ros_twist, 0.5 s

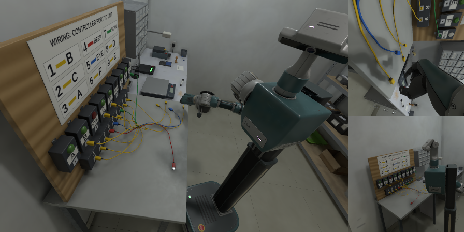R 125 -560 841, -24 -68 -69, 93 -37 4, 16, tips 15 25 124, 15 69 126, 6 44 74, -10 40 66, -21 39 60. Base. Camera 610 337 1562, -32 -69 -65, -94 30 15

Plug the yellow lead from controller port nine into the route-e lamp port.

twist: {linear: {x: 0.001, y: -0.001, z: -0.013}, angular: {x: -0.02, y: 0.06, z: 0.05}}
gripper: {position: 0.016}
thumb: {thumb_x: 0.000, thumb_y: 0.000, thumb_z: 0.000}
index: {index_x: 0.000, index_y: 0.000, index_z: 0.000}
middle: {middle_x: 0.000, middle_y: 0.000, middle_z: 0.000}
ring: {ring_x: 0.000, ring_y: 0.000, ring_z: 0.000}
little: {little_x: 0.000, little_y: 0.000, little_z: 0.000}
cmd_vel: {linear: {x: 0.000, y: 0.000}, angular: {z: 0.000}}
